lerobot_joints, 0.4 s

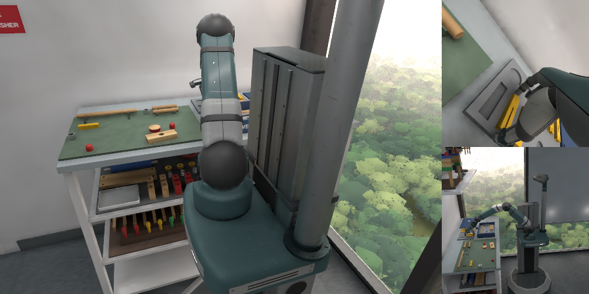R joints 103 38 82 21 -17, -88 -666 27, -18 -1 -98, 0 -100 1, 51, tips 14 2 124, 15 92 125, 7 45 63. Torso joints 472. Base. Camera 221 479 460, -27 -83 -49, -95 31 1
{"j1.pos": 103.0, "j2.pos": 38.1, "j3.pos": 82.0, "j4.pos": 20.9, "j5.pos": -16.6, "grip.pos": 54, "thumb_x.pos": 14.3, "thumb_y.pos": 1.9, "thumb_z.pos": 124.0, "index_x.pos": 14.8, "index_y.pos": 91.6, "index_z.pos": 124.9, "middle_x.pos": 6.6, "middle_y.pos": 45.0, "middle_z.pos": 63.3, "t1.pos": 471.5, "forward.pos": 0.0, "left.pos": 0.0, "turn_left.pos": 0.0}

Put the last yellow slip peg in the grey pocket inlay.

{"j1.pos": 103.0, "j2.pos": 37.8, "j3.pos": 81.8, "j4.pos": 21.4, "j5.pos": -16.6, "grip.pos": 53, "thumb_x.pos": 14.4, "thumb_y.pos": 1.3, "thumb_z.pos": 124.0, "index_x.pos": 14.9, "index_y.pos": 91.8, "index_z.pos": 124.9, "middle_x.pos": 6.6, "middle_y.pos": 43.3, "middle_z.pos": 71.7, "t1.pos": 471.6, "forward.pos": 0.0, "left.pos": 0.0, "turn_left.pos": 0.0}
